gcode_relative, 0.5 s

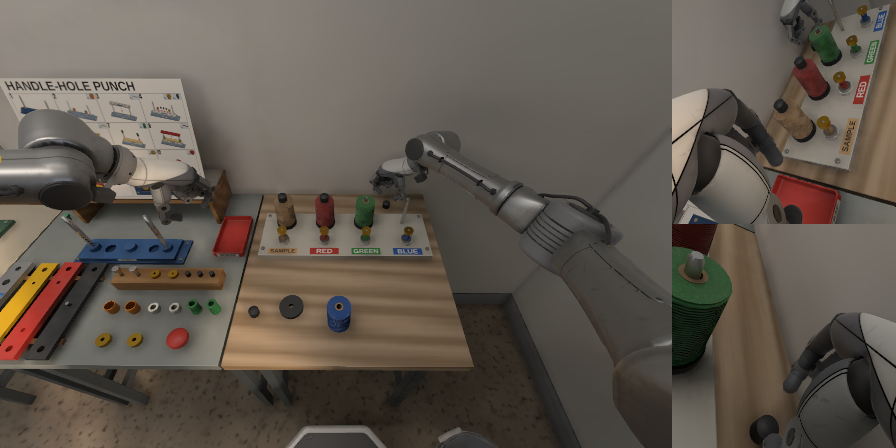R 787 -158 51, -2 1 -100, 57 82 0, 24, tips 14 20 125, 18 74 123, 7 47 79, -11 43 71. L 548 301 222, 0 0 -100, -71 71 0, 24, tips 15 -23 122, 17 -79 124, 7 -47 80, -11 -43 71. Base. Head 0 48. Camera 135 1 648, 67 0 -75, 0 -100 0

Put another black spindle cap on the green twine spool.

T1 G91 G1 X3.0 Y-3.1 Z-14.4 A0.0 B0.0 C0.0 S17.6
T1 M100 (thumb) -0.1 6.6 -1.0
T1 M100 (index) 0.1 -5.1 -2.0
T1 M100 (middle) 0.0 0.8 -1.9
T1 M100 (ring) 0.0 0.0 -2.3
T2 G91 G1 X0.0 Y0.0 Z0.0 A0.0 B0.0 C0.0 S23.8
